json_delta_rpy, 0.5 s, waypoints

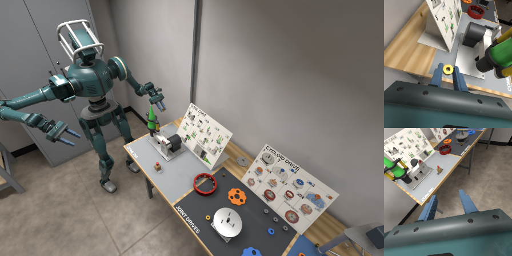R 434 -353 299, 67 46 -58, 56 -83 0, 53. L 444 292 167, 76 -6 -64, -9 -100 0, 23. Base. Camera 1369 -529 1088, -45 59 -67, 77 64 5

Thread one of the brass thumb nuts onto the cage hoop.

{"right": {"position": {"x": 0.1, "y": 0.3, "z": -0.2}}, "left": {"position": {"x": 0.3, "y": 0.1, "z": -0.2}, "grip": 0.12}, "base": {"forward": 11.0, "left": -80.2, "turn_left": 11.8}}
